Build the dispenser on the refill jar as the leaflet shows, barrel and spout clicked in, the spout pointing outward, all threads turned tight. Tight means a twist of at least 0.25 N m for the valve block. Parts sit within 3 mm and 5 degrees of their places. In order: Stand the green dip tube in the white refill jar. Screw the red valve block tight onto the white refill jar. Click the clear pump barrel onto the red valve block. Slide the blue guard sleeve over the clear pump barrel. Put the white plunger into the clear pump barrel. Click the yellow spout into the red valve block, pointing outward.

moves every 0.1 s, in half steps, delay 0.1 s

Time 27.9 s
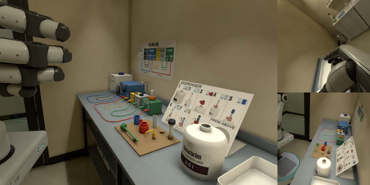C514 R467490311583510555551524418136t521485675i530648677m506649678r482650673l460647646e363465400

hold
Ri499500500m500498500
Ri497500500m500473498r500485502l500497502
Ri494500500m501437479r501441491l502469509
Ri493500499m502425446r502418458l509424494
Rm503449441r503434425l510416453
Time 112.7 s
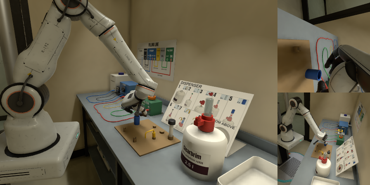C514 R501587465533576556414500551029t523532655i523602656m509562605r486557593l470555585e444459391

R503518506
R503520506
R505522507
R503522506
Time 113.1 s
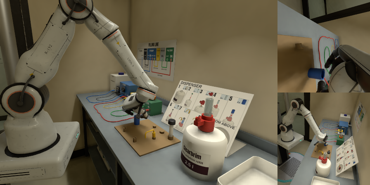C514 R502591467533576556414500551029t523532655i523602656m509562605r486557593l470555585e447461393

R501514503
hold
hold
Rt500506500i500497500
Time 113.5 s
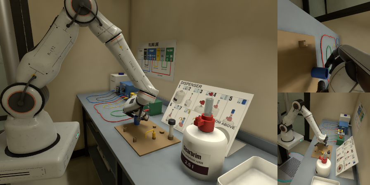C514 R502594468533576556414500551029t523532655i523602656m509562605r486557593l470555585e450463394

Rt501508500i501495500
hold
Ri501495500
Ri500495500
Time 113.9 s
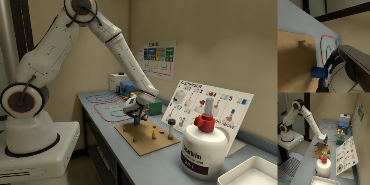C514 R502594468533576556414500551019t524539655i524597656m509562605r486557593l470555585e450463394

Rt500501500i500495500
Rt500498500i500499500
Rt500501499i501498499m500500498r500500498l500500498
Rt500504498i501496498m500499495r500500496l501500496
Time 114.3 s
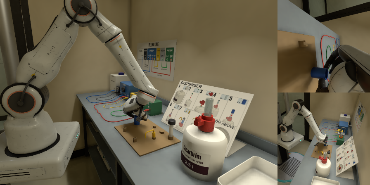C514 R502594468533576556414500551018t524538655i524594657m509562605r486557593l470555585e450463394

Rt500506498i500495498r500500496
R499496497t501507498i501494498m500500495r500500496l501501496
R499490497m500500495r500500496l501501496
R498482499m500500496r500501496
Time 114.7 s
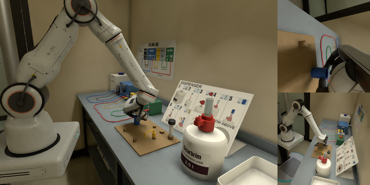C514 R502594468533576556414500551015t524540654i525592656m509561599r486557588l470556579e450463394

R498476499m500500496r500501496l500501497
R498474499i500494498m500500496r500501496l500501497
R501468498m500500496r500501496l500501497
R498468499m500501497r499501497l500501497
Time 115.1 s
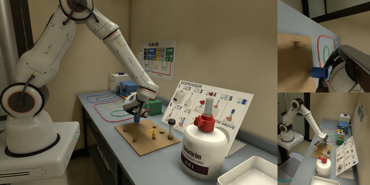C514 R502589468533576556414500551015t525541654i524593656m509561593r486558583l470558575e447461393

R498478499
Rm500502498r499502498l500501498
R501498498
hold
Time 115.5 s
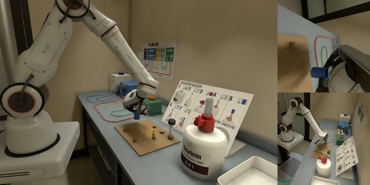C514 R502585468533576556414500551016t525541654i524593656m509563590r486560580l469559572e444459392

hold
hold
R502482492500502500500
R510464483500506500500
R523448463500514500500
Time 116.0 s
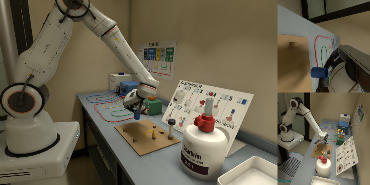C514 R503584467533576556414500551016t525541654i524593656m509563589r485560580l469559572e444459391

R537440443500520500500
R546438434500524500500
R551438430500526500500
R551442430500528500500
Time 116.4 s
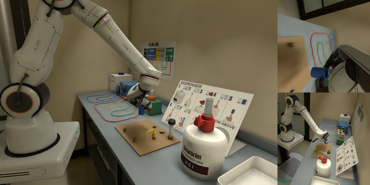C514 R511572456541576551422500562016t525541654i524593656m509563589r485560580l469559572e436455385

R550444427500528500500
R549444429500528500500
R552444428498528499500
R552444428497526501500
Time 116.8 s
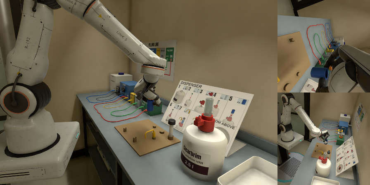C514 R522560440550576543436498577016t525541654i524593656m509563589r485560580l469559572e429452379

R552444428497528501500
R552442428498528499500
R552442428498528499500
R552444428498526499500
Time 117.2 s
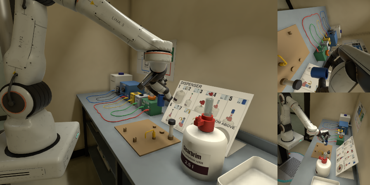C514 R534548424556576532453498588016t525541654i524593656m509563589r485560580l469559572e424451377

R554444427498526499500
R553444426498526499500
R554446425498528499500
R555448426498528499500
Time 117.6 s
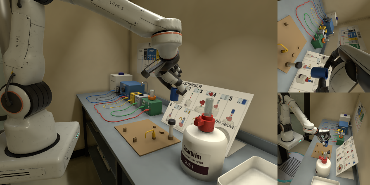C514 R544538410560577522468498595016t525541654i524593656m509563589r485560580l469559572e423451375

R554450427498526499500
R556454424498526499500
R555460423498526499500
R550474432499524497500
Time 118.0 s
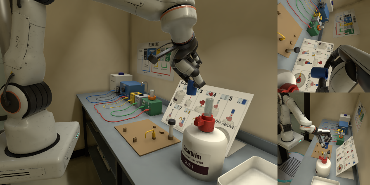C514 R558525391563577508489498599016t525541654i524593656m509563589r485560579l469559572e426451372

R545484440499522497500
R529498461497514496500
R512508482
hold
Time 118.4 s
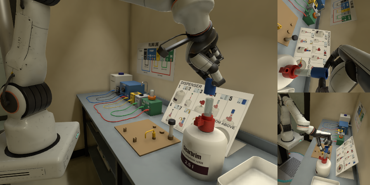C514 R567522378564577499504499600016t525541654i524593656m509563589r485560580l469559572e430453370

hold
R497498501500502500500
hold
hold
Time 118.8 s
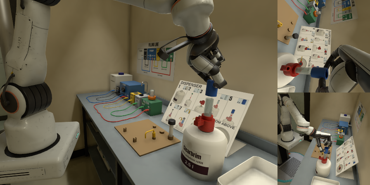C514 R567523377564577498505499600016t525541654i524593656m509563589r485560580l469559572e430453370

hold
hold
hold
R497498501
Rt499505499i501493498r500501500
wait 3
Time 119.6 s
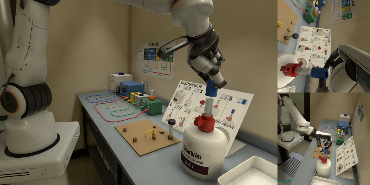C514 R567523377564577498505499600016t524540654i524592656m509563589r486561580l469559572e430453370

R497506501
R496514503
R496514503
R497508501
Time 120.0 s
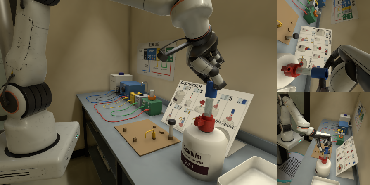C514 R567525378564577498505499600016t523540655i524592656m509563589r486561580l469559572e430453370

R497504501
R498504499
R498504499
R498506499
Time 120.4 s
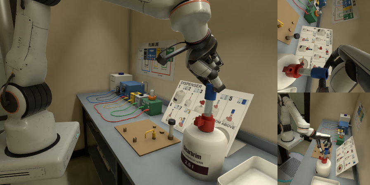C514 R567527378564577498505499600016t523540655i524592656m509563589r486561580l469559572e430453370

hold
hold
R497498501
hold
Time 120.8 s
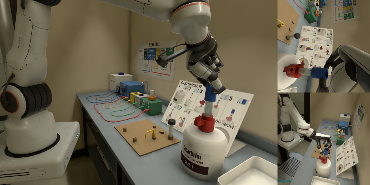C514 R567528378564577498505499600016t523540655i524592656m509563589r486561580l469559572e431453370

hold
hold
Rt501506498i501494498
hold
hold
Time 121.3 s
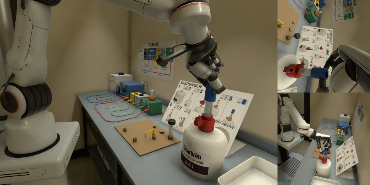C514 R567528378564577498505499600016t524540655i524592656m509563589r486561580l469559572e431453370

R498504499
R498512499
R498516499
R497516501
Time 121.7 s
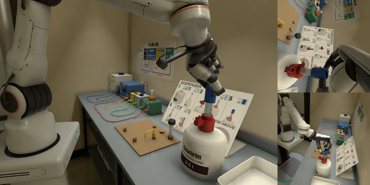C514 R567530378564577498505499600016t524540655i524592656m509563589r486561580l469559572e431453370

R497516501
R498516499
R498516499
R498516499
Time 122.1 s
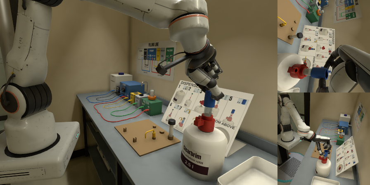C514 R567533378564577498505499600016t524540655i524592656m509563589r486561580l469559572e432453370

R497516501
R498514499
R498514499
R498514499
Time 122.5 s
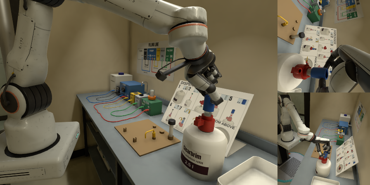C514 R567537378564577498505499600016t524540654i524592656m509563589r486561580l469559572e433454370

R497514501
R497510501
R498506499
R498504499
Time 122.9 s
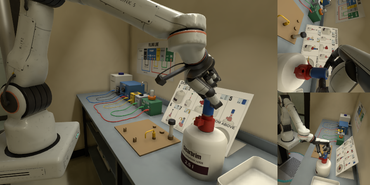C514 R567540378564577498505499600016t524540654i524592656m509563589r486561580l469559572e434454369

R498504499
R497504501
R497502501
R498500499
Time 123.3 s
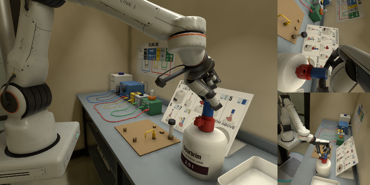C514 R567541378564577498505499600016t524540654i524592656m509563589r486561580l469559572e434454369

R498500499
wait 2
Rt501503499i501497499
Rt500501500i500499500
Rt500499500i500501500
Rt500498500i500502500
Rt500498500i500502500
Rt500497500i500502500
Rt499493502i499507501m500499505r500499502l500499502
